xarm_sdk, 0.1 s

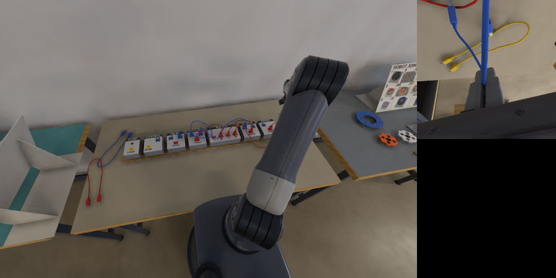R 410 -345 168, -42 -14 -90, 33 -95 0, 3. Base. Head -10 54. Camera 13 139 770, 58 -10 -81, -18 -98 0
arm.set_servo_cartesian([409.7, -345.0, 168.0, -179.9, 26.1, 19.0])
arm.set_gripper_position(24)
base.move(0.0, 0.0, 0.0)
head.move(-10.1, 54.0)

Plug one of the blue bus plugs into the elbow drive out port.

arm.set_servo_cartesian([400.7, -333.2, 208.9, -179.7, 21.0, 15.1])
arm.set_gripper_position(1)
base.move(-0.2, -0.1, 0.0)
head.move(-10.0, 54.1)
